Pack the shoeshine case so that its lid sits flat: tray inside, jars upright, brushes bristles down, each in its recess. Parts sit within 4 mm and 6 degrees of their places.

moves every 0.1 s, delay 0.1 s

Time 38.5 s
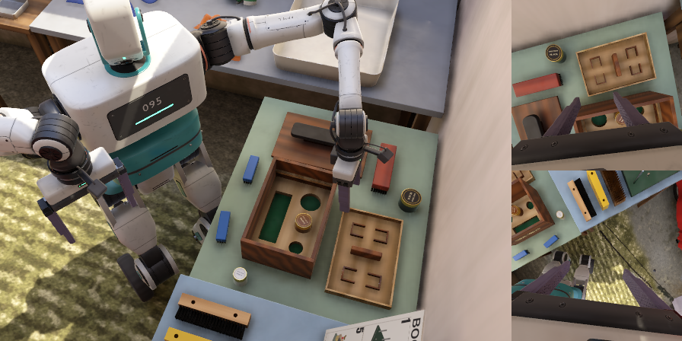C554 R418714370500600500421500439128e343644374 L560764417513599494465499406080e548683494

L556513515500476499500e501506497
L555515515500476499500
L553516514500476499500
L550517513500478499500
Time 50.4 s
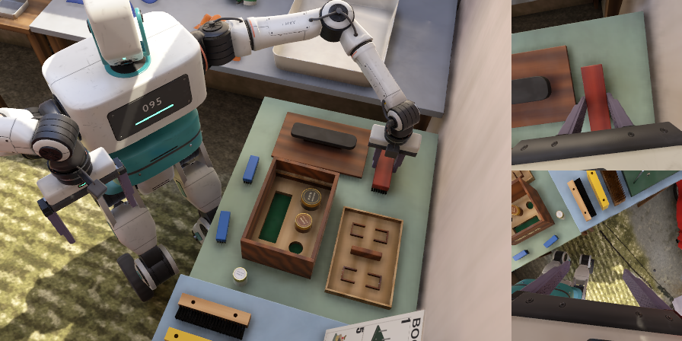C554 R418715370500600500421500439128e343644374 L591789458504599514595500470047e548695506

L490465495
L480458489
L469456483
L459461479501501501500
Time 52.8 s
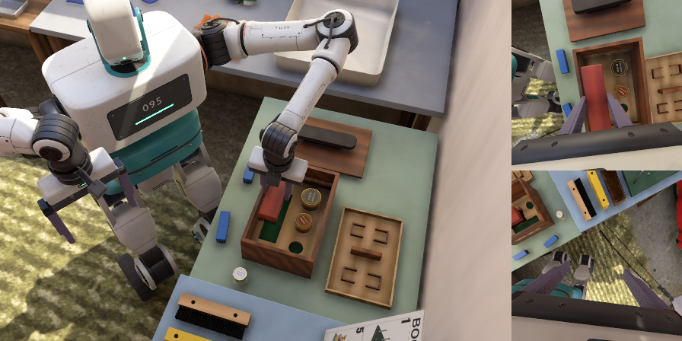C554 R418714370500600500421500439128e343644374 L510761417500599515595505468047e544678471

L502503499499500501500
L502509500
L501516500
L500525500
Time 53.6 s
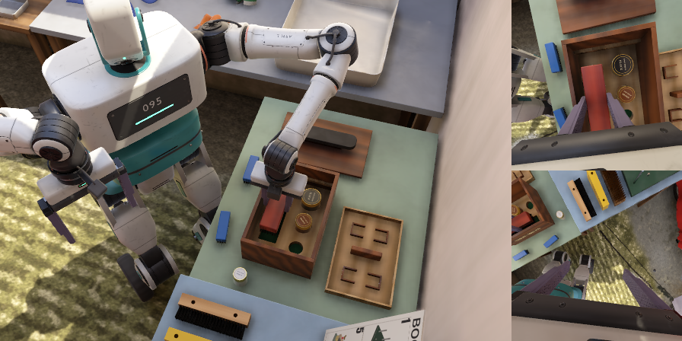C554 R418714370500600500421500439128e343644374 L510777417500599515595505468047e545685469

L499518501
L499514500
L499511500
L500508500
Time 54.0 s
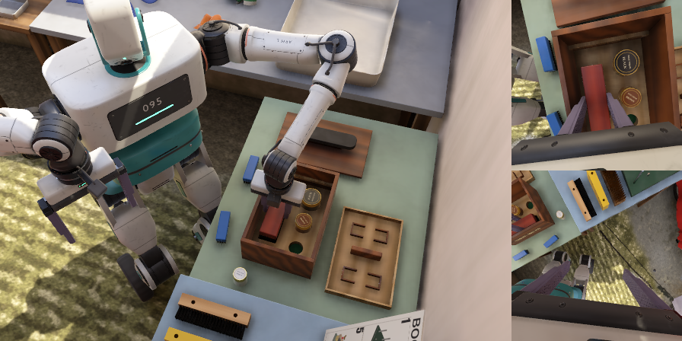C554 R418714370500600500421500439128e343644374 L510785417500599514595505468047e545689467

L500506500
L500503500
hold
L500501500
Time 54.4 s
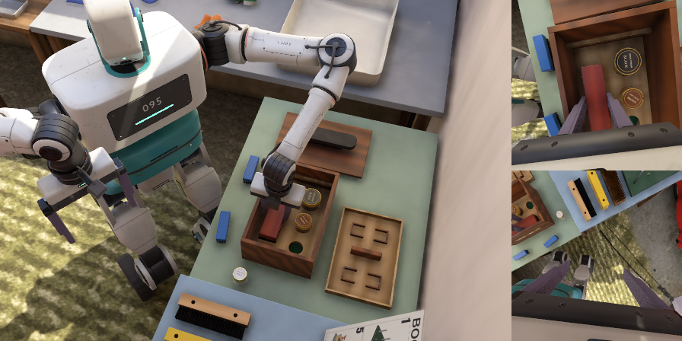C554 R418714370500600500421500439128e343644374 L510787417500599515595505468047e545690466

hold
L500501500499500501510
L500501500499500501505
hold
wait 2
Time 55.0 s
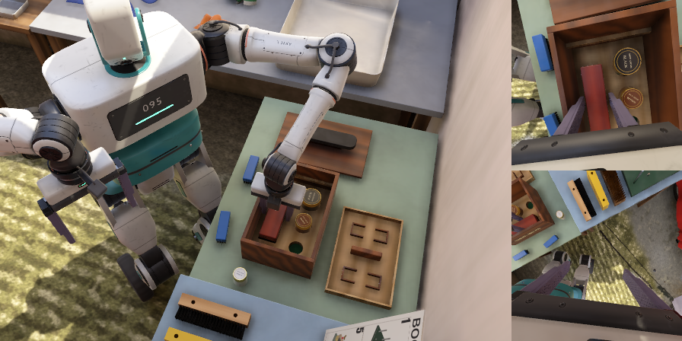C554 R418715370500600500421500439128e343644374 L510787416499599514595505468057e545690467

L500500500
L500499500
L500494500
L500486500
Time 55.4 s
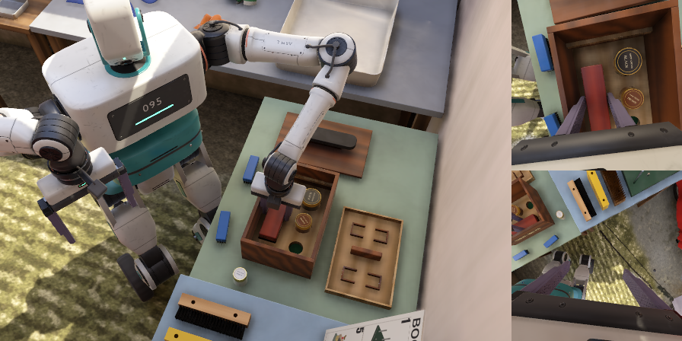C554 R418714370500600500421500439128e343644374 L510787417499599514595505468052e545690467

L500473500
L500462499
L499456497
L496456492499500500508
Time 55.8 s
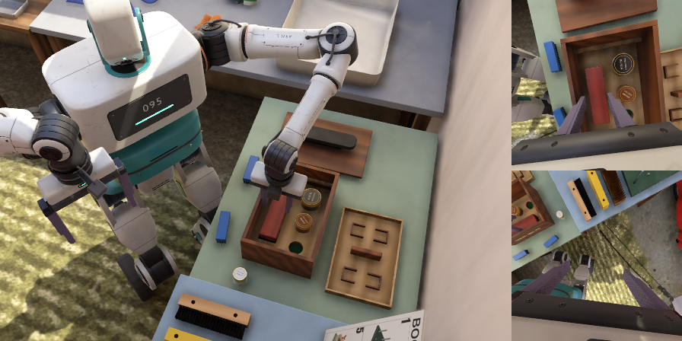C554 R418714370500600500421500439128e343644374 L510771416499599514594505468052e545683470

L488465477494501501500e494483494
L479478460490503503500e492488484
L472492447486504504500
L468504441484504504500
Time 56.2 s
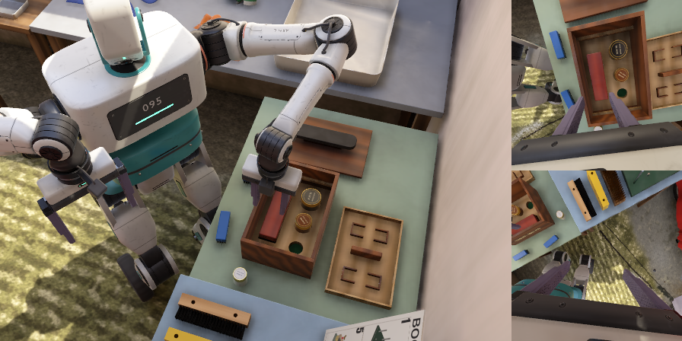C554 R418715370500600500421500439128e343644374 L504760404497600503593504464060e543678467

L467515440484504504500
L469523443484504505500
L475529453487503504500
L482531466490502503500
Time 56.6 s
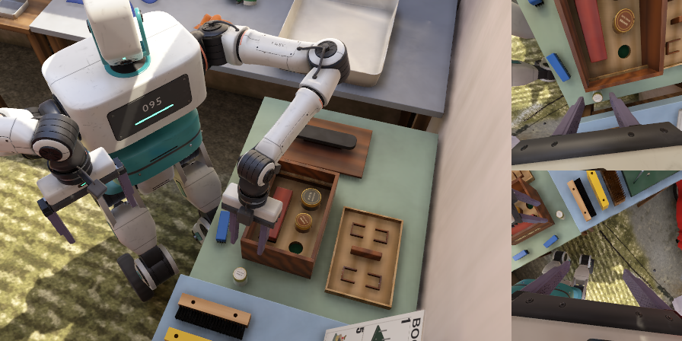C554 R418714370500600500421500439128e343644374 L489769377490597480591501458060e537686451

L489529479493502502500e496516489
L494525489496501501500
L498518496
L499510499
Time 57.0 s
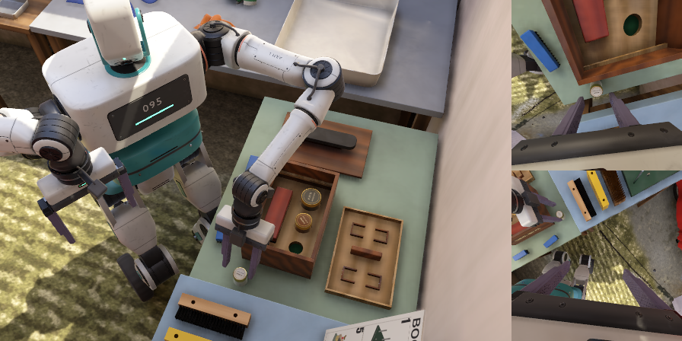C554 R418714370500600500421500439128e343644374 L485779371487596474590500457060e535692447

L501505500
hold
hold
L500500500
L500501500
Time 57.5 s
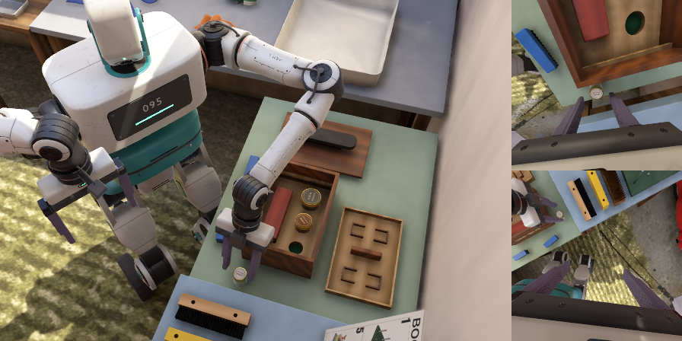C554 R418714370500600500421500439128e343644374 L486781371487596474590500457060e536693447

L500506500499500501500
L500511500
L500514501
L500514500
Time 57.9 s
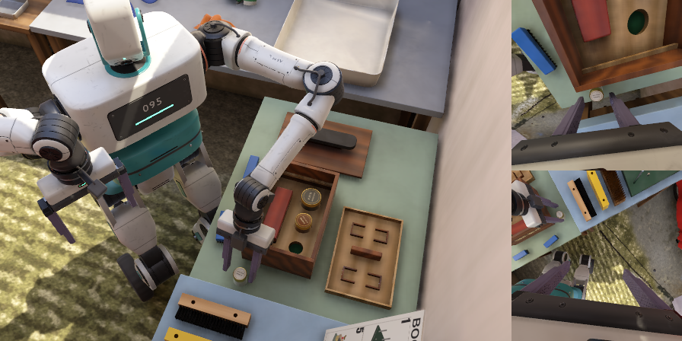C554 R418714370500600500421500439128e343644374 L486784371487595473590500457060e536694447

L500512500
L500509500500500500460
L500507500500500500460
L500506500500500500460
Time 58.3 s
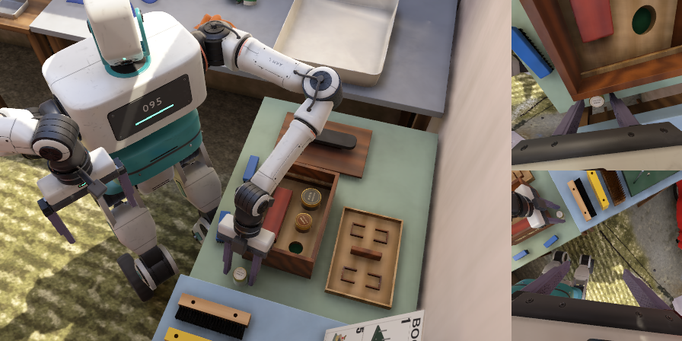C554 R418714370500600500421500439128e343644374 L486789371487595473590500457060e536697446

L500503500500500500460
L500501500500500500465
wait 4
L501496500
L501488500
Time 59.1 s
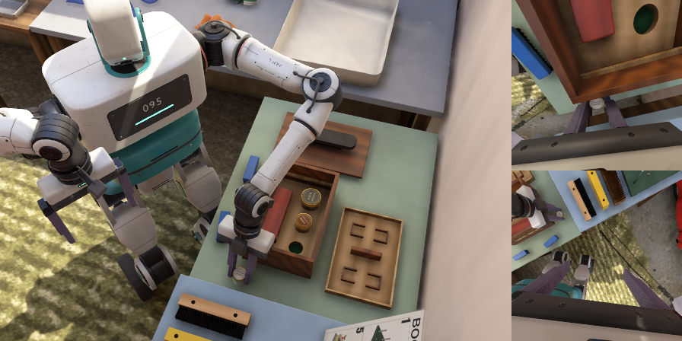C554 R418714370500600500421500439128e343644374 L486790371487595473590500457035e535698446

L500475500
L501464501
L508453504500498500500e505472513
L518448510500495500500
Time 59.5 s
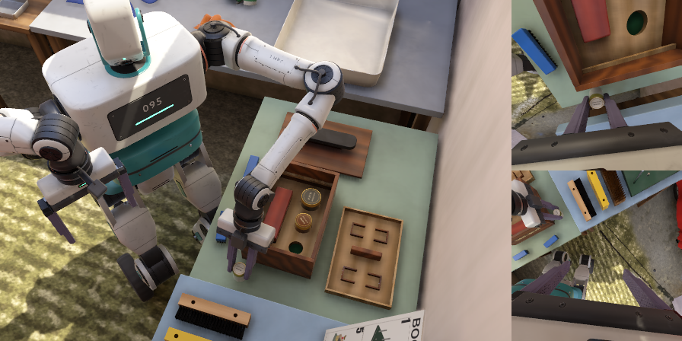C554 R418714370500600500421500439128e343644374 L486780371487595473590500457035e536693448

L530452517500491500500
L541462523501487500500
L548473526501485500500
L550485528501485500500
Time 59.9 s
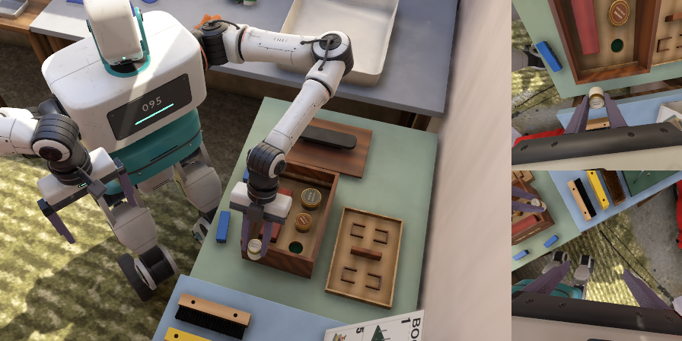C554 R418715370500600500421500439128e343644374 L498760378490595471595500469035e542682462

L546496526501486500500
L538503521500488500500e506502530
L527509515500492500500
L517511509500495500500
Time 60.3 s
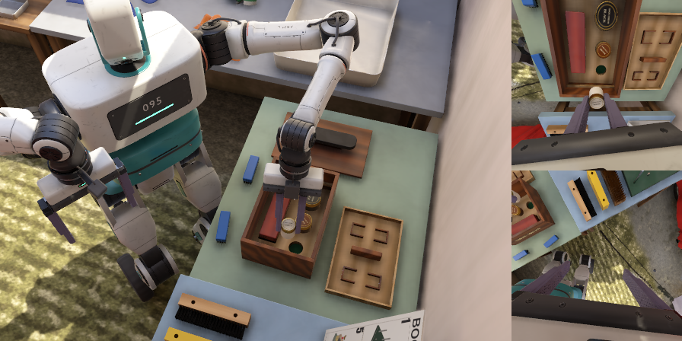C554 R418715370500600500421500439128e343644374 L519757389496595470600501491035e547683481

L509510504
L503508501
hold
hold
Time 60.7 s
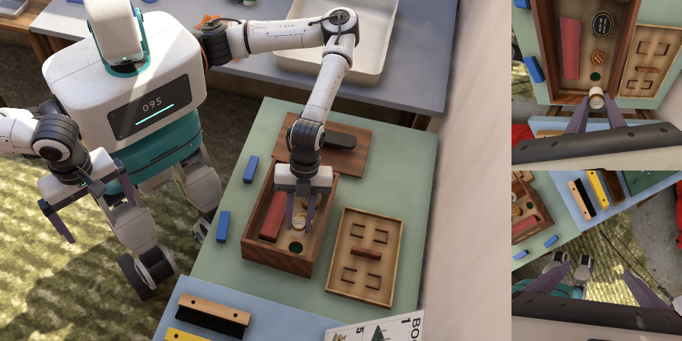C554 R418714370500600500421500439128e343644374 L523761391497595470600501494035e547684482

L500500500
L500500500500499500500
hold
hold
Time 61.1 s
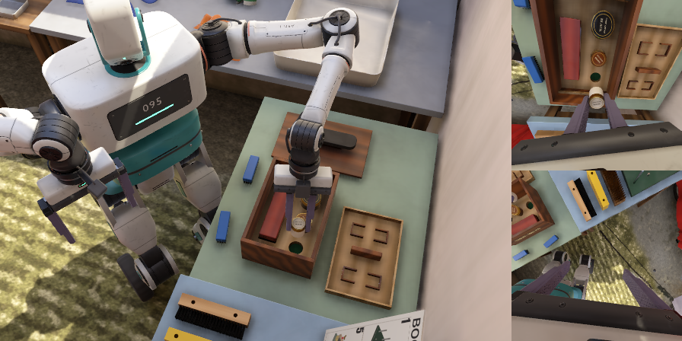C554 R418714370500600500421500439128e343644374 L523761391497595470600501494035e547685482

L500508500
L500518501500500499500
L500528501
L500533500
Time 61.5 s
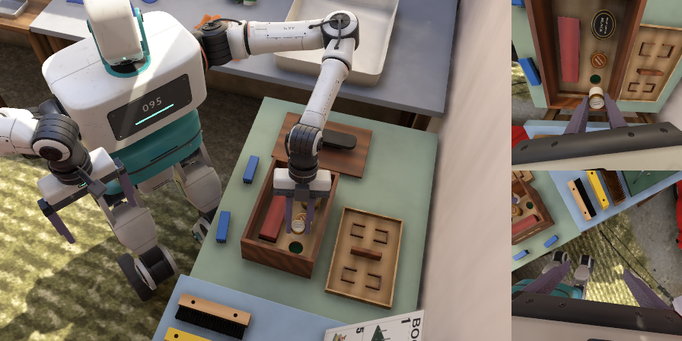C554 R418714370500600500421500439128e343644374 L522768391498595470600500494035e548687481

L500533500e501512494
L500530500500500500500e500509493
L500523500
L500518500
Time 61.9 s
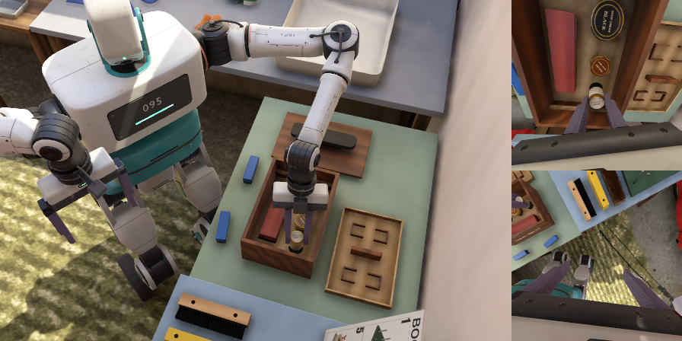C554 R418715370500600500421500439128e343644374 L522781391498595470600500494035e548692478

L500513500
L500511500
L500509500
L500507500
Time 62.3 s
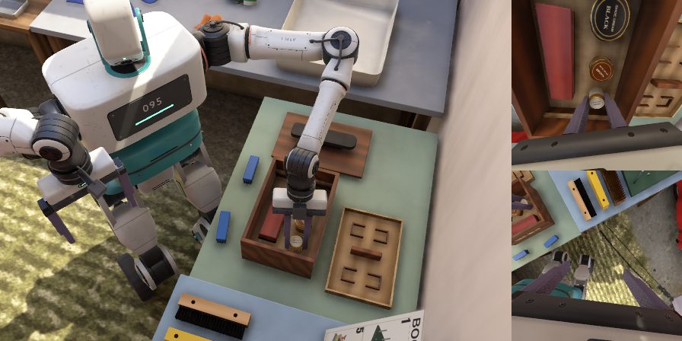C554 R418714370500600500421500439128e343644374 L522786391498595470600500494035e548694477

hold
hold
L500501500500500500510
L500501500500500500509
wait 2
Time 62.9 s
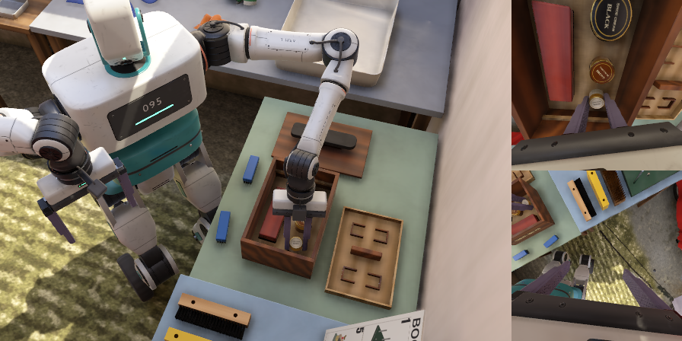C554 R418714370500600500421500439128e343644374 L522787391498595470600500494035e548695477

hold
hold
L500499500
L500494500
L500487500
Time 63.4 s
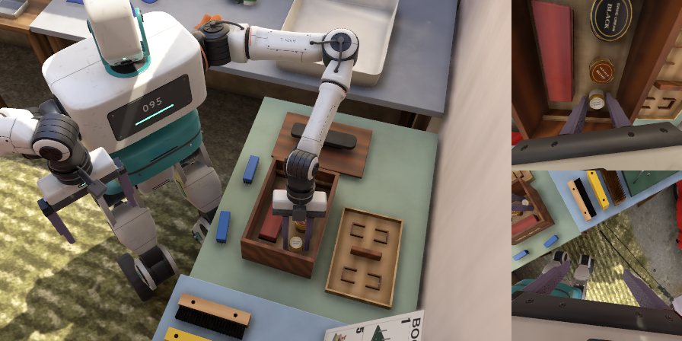C554 R418714370500600500421500439128e343644374 L522787391498595470600500494044e548695477

L500475500
L501465500
L503458500501498500500e498479505
L507458500502495500494
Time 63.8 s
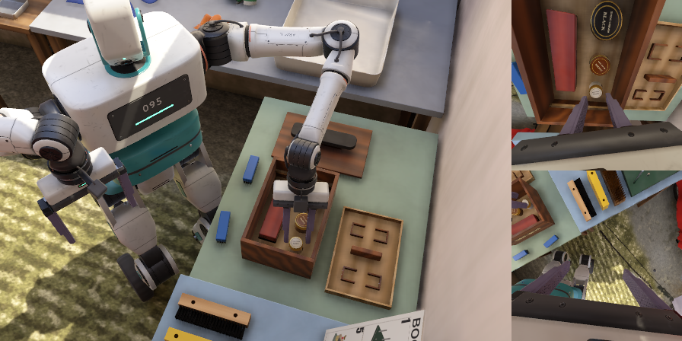C554 R418714370500600500421500439128e343644374 L523775391498595470600500495044e548691480

L516468499503487500500
L525481498505480501500
L532493498506475501500
L536501498506471501500
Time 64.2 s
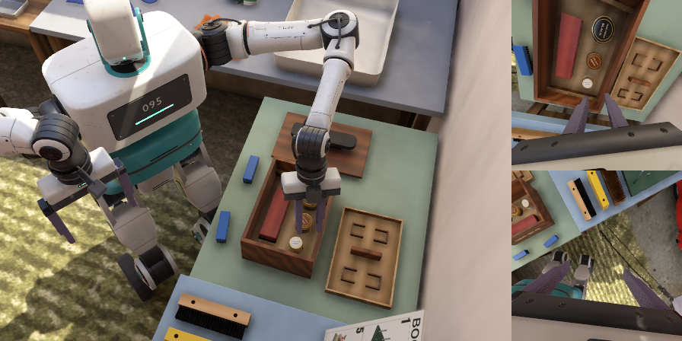C554 R418715370500600500421500439128e343644374 L533763391505597477597501522038e547684478

L538508499507470502500
L537511499507470503500
L536514498506470503500
L535517498505470504500e496507480
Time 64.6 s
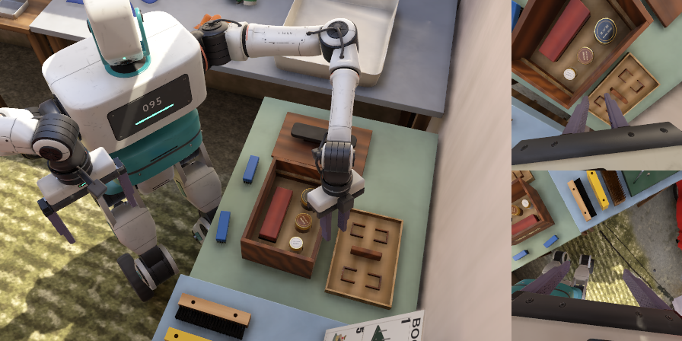C554 R418714370500600500421500439128e343644374 L547766390508599488581500559038e546685473

L535519498504470504500
L534520498503471504500
L529521498503475504500
L524520498502480503500
